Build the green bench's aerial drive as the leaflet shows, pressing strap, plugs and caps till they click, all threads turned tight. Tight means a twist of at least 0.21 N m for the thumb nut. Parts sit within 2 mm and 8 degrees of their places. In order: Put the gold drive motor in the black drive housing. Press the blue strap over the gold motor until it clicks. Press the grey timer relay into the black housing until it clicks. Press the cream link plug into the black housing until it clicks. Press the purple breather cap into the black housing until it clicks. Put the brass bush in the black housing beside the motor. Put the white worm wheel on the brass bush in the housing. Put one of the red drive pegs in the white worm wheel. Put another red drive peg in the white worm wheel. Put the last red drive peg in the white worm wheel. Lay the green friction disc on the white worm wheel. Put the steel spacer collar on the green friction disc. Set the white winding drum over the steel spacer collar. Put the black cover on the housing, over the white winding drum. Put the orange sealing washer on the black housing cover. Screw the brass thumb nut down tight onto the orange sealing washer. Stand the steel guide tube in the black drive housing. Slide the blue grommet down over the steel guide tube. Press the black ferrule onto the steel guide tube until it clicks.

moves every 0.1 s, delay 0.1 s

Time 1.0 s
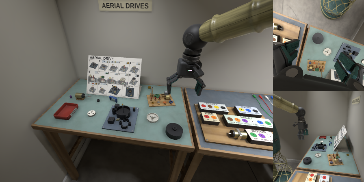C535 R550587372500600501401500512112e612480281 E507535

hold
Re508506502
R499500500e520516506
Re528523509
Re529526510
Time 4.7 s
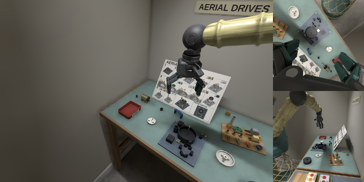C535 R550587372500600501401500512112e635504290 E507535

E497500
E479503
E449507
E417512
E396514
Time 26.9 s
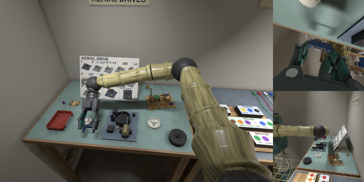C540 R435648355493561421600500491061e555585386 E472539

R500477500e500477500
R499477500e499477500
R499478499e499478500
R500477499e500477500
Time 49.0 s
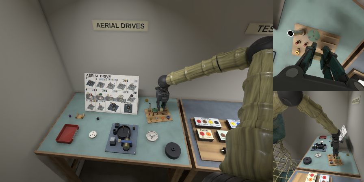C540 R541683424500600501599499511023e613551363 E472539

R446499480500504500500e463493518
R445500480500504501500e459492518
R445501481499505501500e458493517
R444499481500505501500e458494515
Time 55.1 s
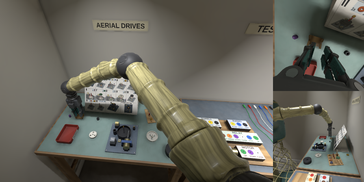C540 R390687414501600499600499491029e488574374 E472539

R461503509
R470503508
R480502505
R489501503
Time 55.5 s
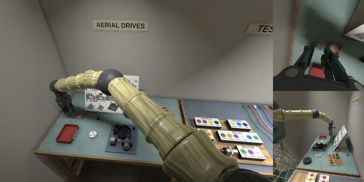C540 R373688417501600499600499490029e470587363 E472539

R496500502
hold
hold
hold
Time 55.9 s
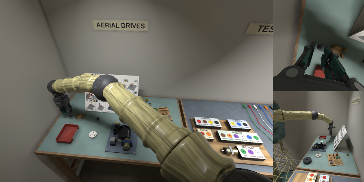C540 R369688418501600500600499491029e467590361 E472539

hold
hold
R500500501
hold
hold
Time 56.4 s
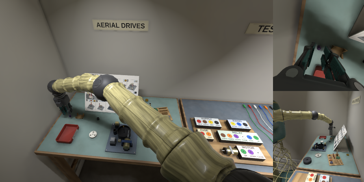C540 R370689418500600500600500491029e467590361 E472539

R501500500
hold
hold
R501505500
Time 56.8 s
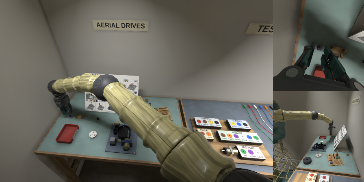C540 R370689418500600500600500491029e467590361 E472539

R501511499
R501517499
R501518500
R500516499
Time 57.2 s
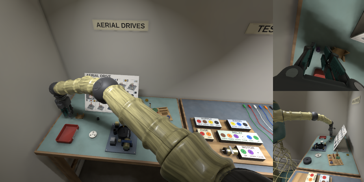C540 R370694419501600500600499491029e466593360 E472539

R499509499
R499504500
R500501500
hold
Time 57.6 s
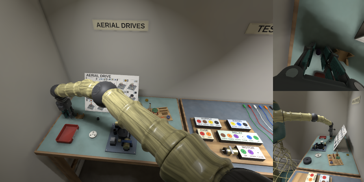C540 R370698418501600500600499490029e465597358 E472539

R501499500500500501471
hold
hold
R499500499
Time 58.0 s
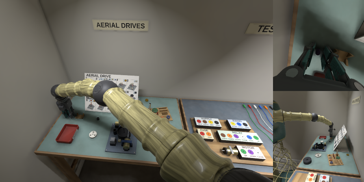C540 R370698418500600500600500490029e466596359 E472539

hold
hold
hold
hold
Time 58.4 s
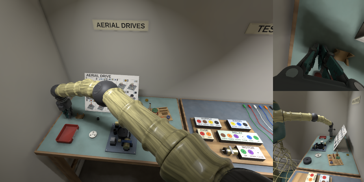C540 R370698418500600500600500490010e466596359 E473539

hold
hold
hold
R501493500
R503484499
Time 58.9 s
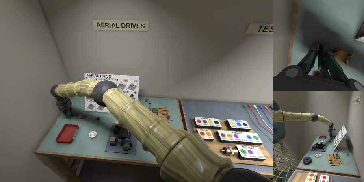C540 R370698418500600500600500491009e466596359 E472539

R512474498500499500500e519471519
R524471495500498500500e534460527
R539477491500497500500
R551488488499496500500
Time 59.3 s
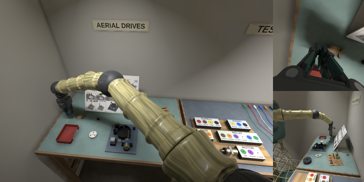C540 R375689417500600501600500492009e474584366 E473539

R557492487498495500500e556464527
R560494485498494499500e556467522
R561493485499494499500e554469518
R562494485499495499500e555471514
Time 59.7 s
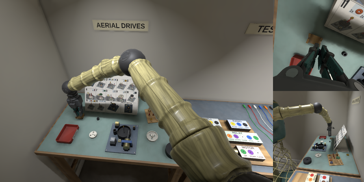C540 R398685412499600501600501499009e497567377 E473539

R562494485499495499500e554474511
R562494485499494499500e552476508
R562494486499494499500e553479506
R561493486499495500500
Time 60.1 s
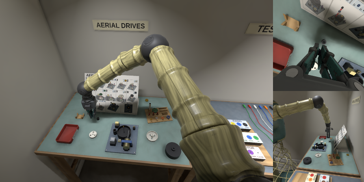C540 R424682405500600501600500508009e520555382 E472539

R561494485499495499500
R561494485499494499500e552484499
R561494485499494499500e555486497
R562494485499494499500e556487494
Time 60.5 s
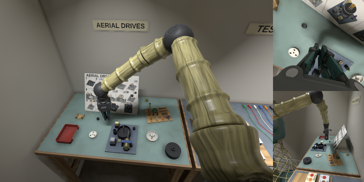C540 R450680399500600501599500516009e543546383 E472539

R562494485499495499500e556487491
R561494486499495499500e557489489
R556497487500495499500e553493489
R550502488500495499500
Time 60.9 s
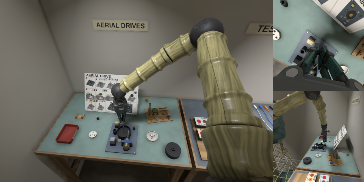C540 R476676393499600500597501524009e567541379 E472539

R536511491
R522519494499498499500
R510519498
R503513500
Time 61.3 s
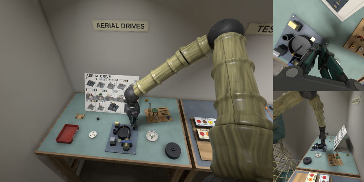C540 R492681389500600500596500529009e580542376 E472539

R501507499
hold
hold
hold
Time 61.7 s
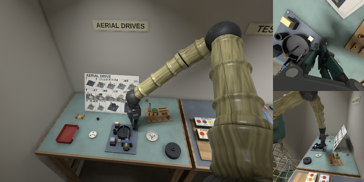C540 R494685388500600500596500529009e579543377 E472539

hold
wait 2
R499499499e503503500
Re503503500
hold
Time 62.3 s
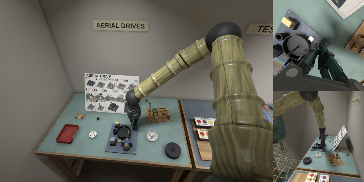C540 R493685388500600500596500529009e579544377 E473539

hold
R499504500
R499508500
R500509500
R500508500
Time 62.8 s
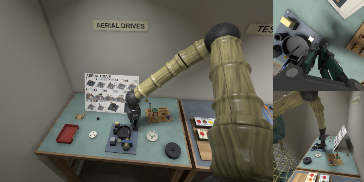C540 R493686388500600500596500529009e579545377 E472539

R500507500
R500505499
R500503500
hold
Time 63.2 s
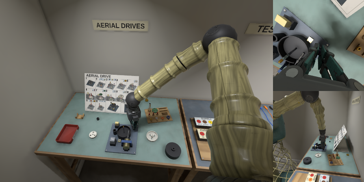C540 R493690388500600500596500529009e577546378 E472539

hold
hold
R499502499
R499504499
R500506500
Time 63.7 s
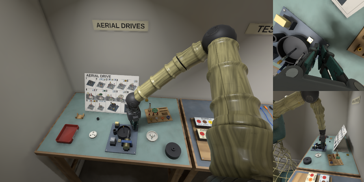C540 R493690388500600500596500529009e577547378 E473539

R500507500
R500509500
R500511500
hold
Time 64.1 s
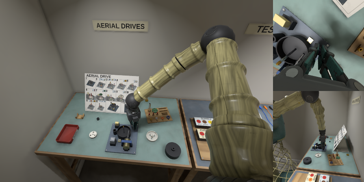C540 R493691389500600500596500529009e576547379 E472539

hold
R500508500
R500505500
R500503500e504504500
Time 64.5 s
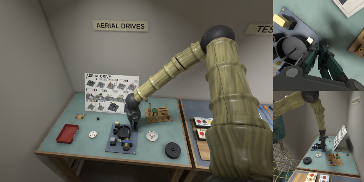C540 R493691389500600500596500529009e576547379 E472539

R500501500500500500513
R500500500
hold
hold
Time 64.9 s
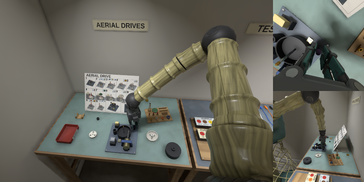C540 R493691389500600500596500529022e577547378 E472539

R500498499
R500494499
R500487500
R503479502
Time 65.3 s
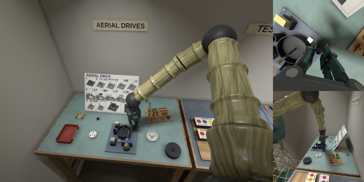C540 R494689388500600500596500529022e577547378 E472539

R507476505500500500508
R518486511e526496491
R530499519e532505491
R539509525500501500500e533510491
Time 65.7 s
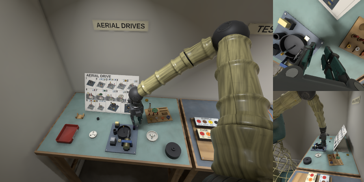C540 R500682392500600500596500529030e585543375 E473539

R542512528e531511491
R539512525500501500500e529511491
R533509521e523510492
R527508517501501500500e517508494
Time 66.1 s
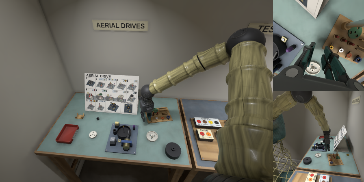C540 R516687403500600499596501528030e598548371 E472539

R521506514e513506495
R514504509e507504497
R508502506e505503498
R503500502
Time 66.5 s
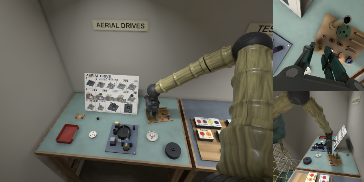C540 R525689409499600500596501527030e604550368 E472539

hold
hold
hold
R499504500
R499508500
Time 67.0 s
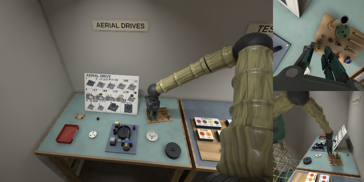C540 R525689409500600500596500527030e605551368 E472539

R499512500
R500514499
R500512499
R500507500
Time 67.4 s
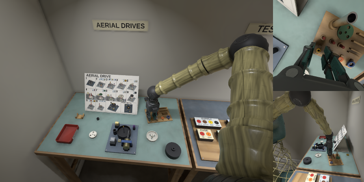C540 R525694409500600500596500527030e602553370 E472539

hold
R499501499
R499500499500500500477
hold
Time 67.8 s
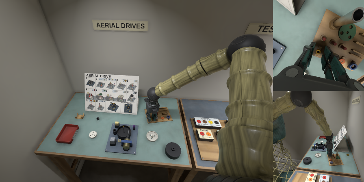C540 R525696409500600500596500527030e601553371 E472539

hold
hold
hold
hold
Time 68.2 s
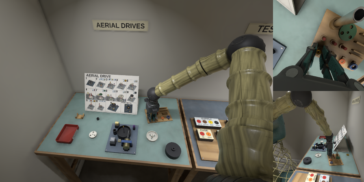C540 R525696409500600500596500527012e601553371 E472539

hold
hold
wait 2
R499493499
R497485498500501500500
